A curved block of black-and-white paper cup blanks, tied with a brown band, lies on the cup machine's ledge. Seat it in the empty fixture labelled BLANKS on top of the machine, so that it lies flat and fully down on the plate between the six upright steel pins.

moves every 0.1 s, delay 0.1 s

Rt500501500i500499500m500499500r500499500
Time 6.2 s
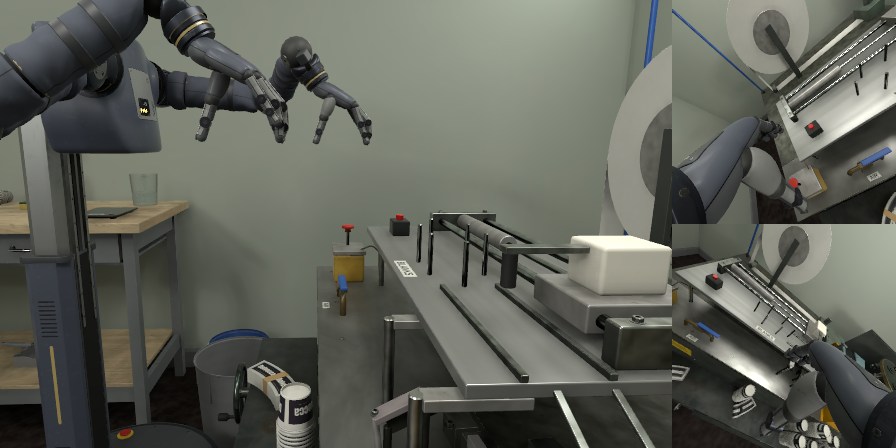C510 R470497422500600500600500505096t515488623i521606624m504606625r487607622l472604602e384494397 L509498519500600500400500495096t515512623i521394624m504394625r487393622l472396602e456469592

R499506504500499500500t500505501i500495501m500495500r500495500l500497502
R499515509500497500500i500494501
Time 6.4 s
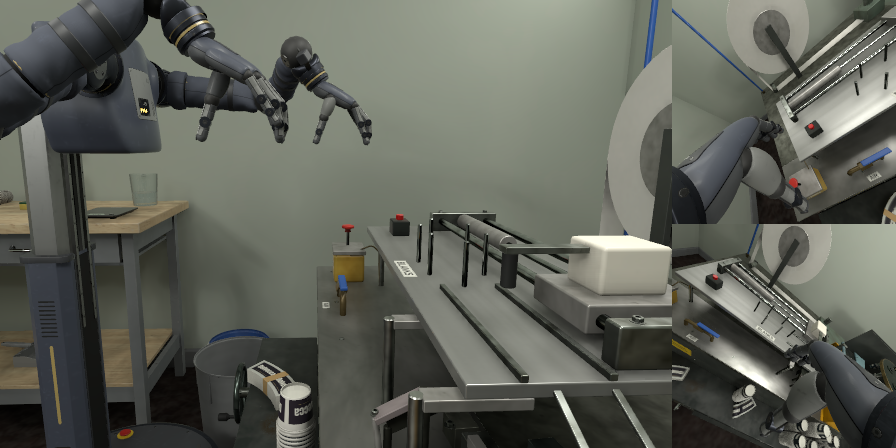C510 R469498423500600500600500505096t515490623i521603625m504605625r487605622l472604603e384494397 L509498519500600500400500495096t515512623i521394624m504394625r487393622l472396602e456468592

R499528516500496500500t500507501i500494501m500495500r500495500l500497502
R498539523500495500500i500496500m500495500r500495500l500496502
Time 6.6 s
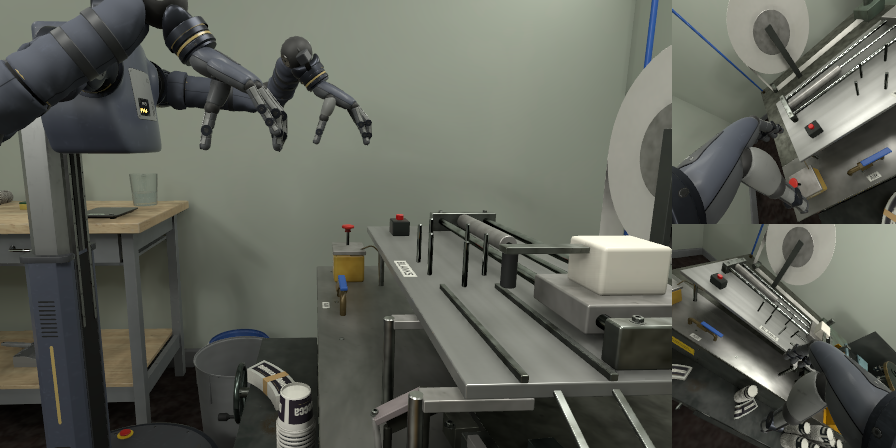C510 R469504426500600500600500508091t515494624i521599625m504601625r488601622l472601604e383498398 L509498519500600500400500495096t515512623i521394624m504394625r487393622l472396602e456469592

R498545528500495500500t500505501i500498500m500499500
R498546529500495500500t500512501i500494501m500497500
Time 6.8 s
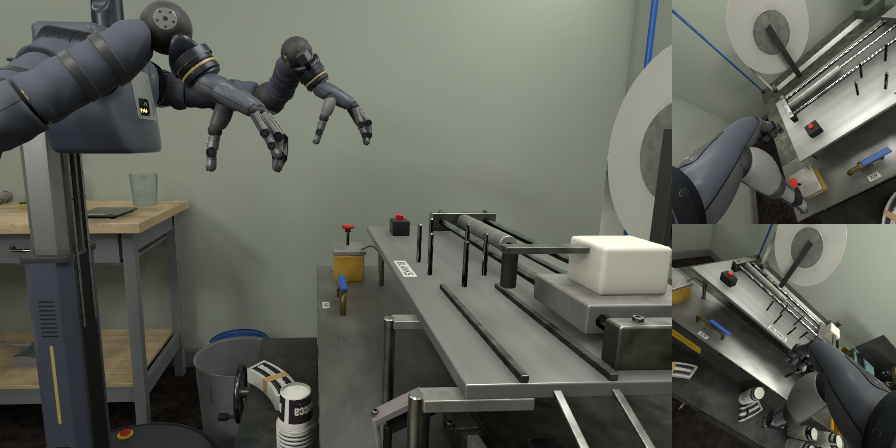C510 R469513432500600500599500512086t515497625i521597625m504599625r488598622l472599605e380502401 L509498519500600500400500495096t515512623i521394624m504394625r487393622l472396602e456469592

R498545530500494500500t500499500i500501500
R498545531500494500500t500497499i500501500m500498500
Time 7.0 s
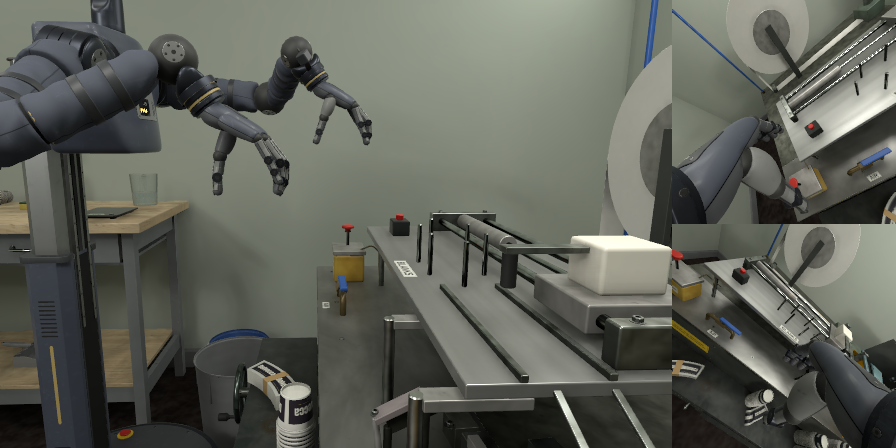C510 R469523438500600500599500517078t515503625i521594626m504598625r488598622l472598606e378506403 L509498519500600500400500495096t515512623i521394624m504394625r487393622l472396602e456468592

R498545532500494499500
R497545532500493499500
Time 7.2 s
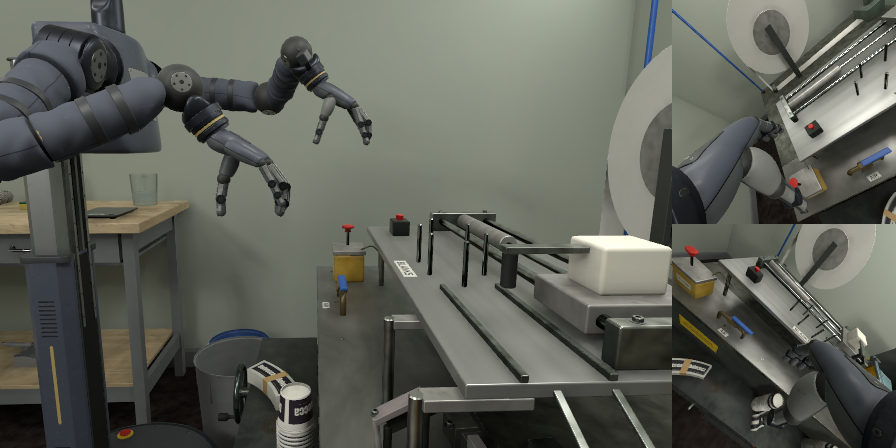C510 R468531443499600500598501520084t515498625i521597626m504597625r488598622l472598606e378508404 L509498519500600500400500495096t515512623i521394624m504394625r487393622l472396602e456468592

R498544533500493500500
R498544533501493500500
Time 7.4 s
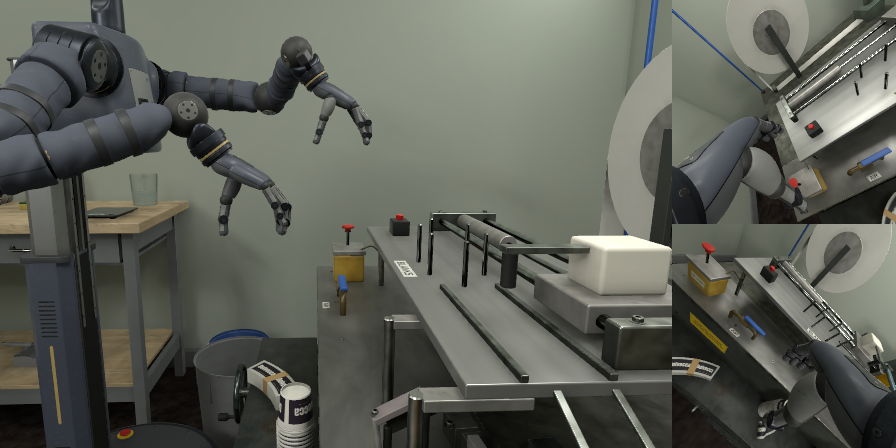C510 R468543452500600499597500526085t515497624i521597626m504597625r488598622l472598606e376514409 L509498519500600500400500495096t515512623i521394624m504394625r487393622l472396602e456468592

R499544533501493500500
R498544532500493500500
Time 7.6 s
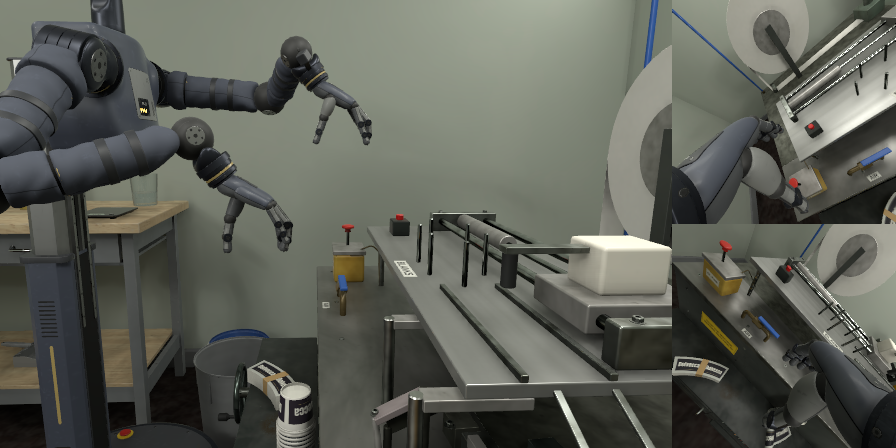C510 R467553459500600500595500531085t515497624i521597626m504597625r488598622l472598606e376519413 L509498519500600500400500495096t515512623i521394624m504394625r487393622l472396602e456468592

R499544532500493499500
R498544533500493499500
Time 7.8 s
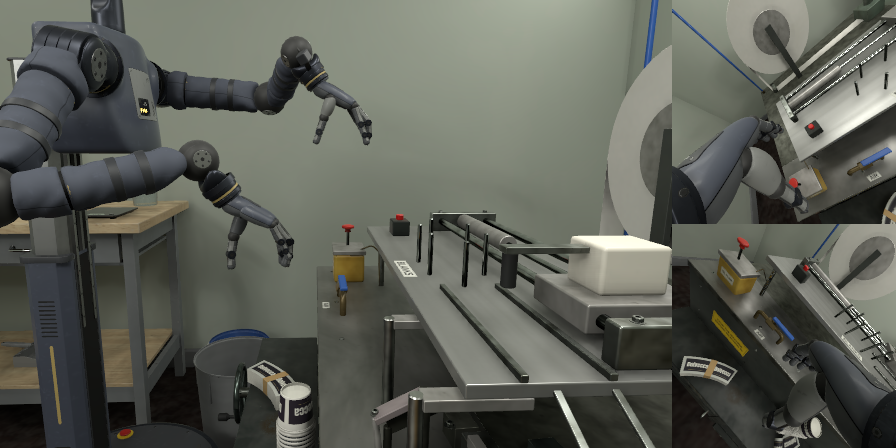C510 R467562466500600500593500536085t515497624i521597626m504597625r488598622l472598606e376523417 L509498519500600500400500495096t515512623i521394624m504394625r487393622l472396602e456468592

R498544533500493500500
R499544532500493500500
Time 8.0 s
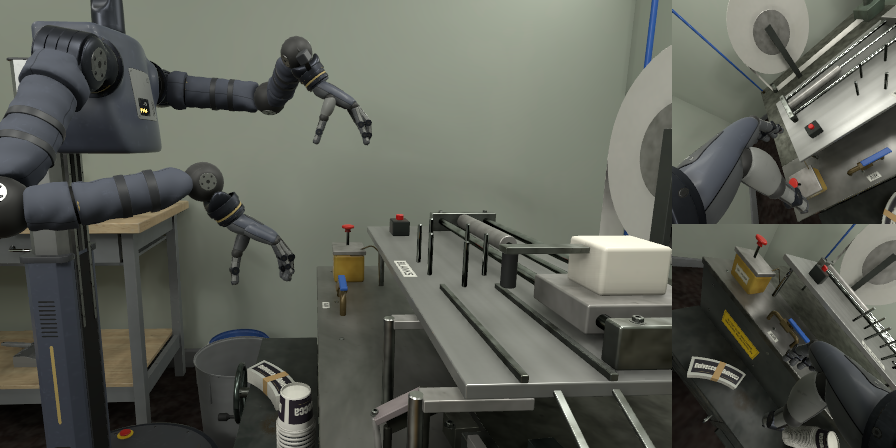C510 R467569472500600500592500540085t515497624i521597626m504597625r488598622l472598606e376525420 L509498519500600500400500495096t515512623i521394624m504394625r487393622l472396602e456468592

R499545531500494500500
R499545531500494500500
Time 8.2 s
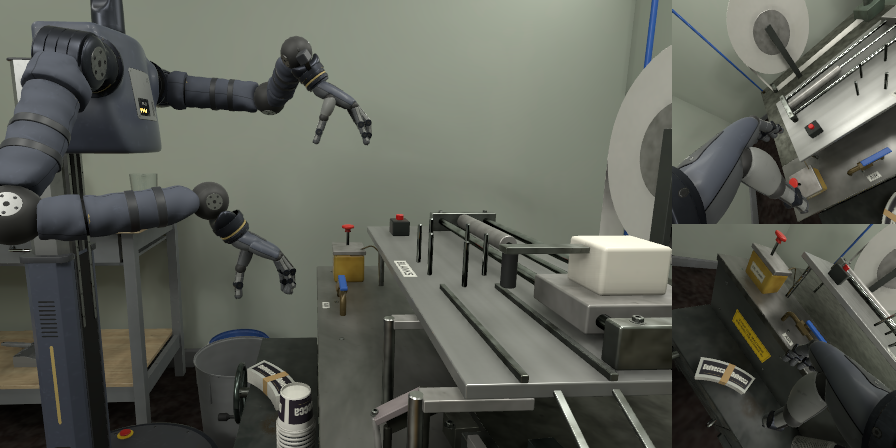C510 R467582480500600500589501546085t515497624i521597626m504597625r488598622l472598606e378531427 L509498519500600500400500495096t515512623i521394624m504394625r487393622l472396602e456468592

R500545530501494499500
R500546528501494499500
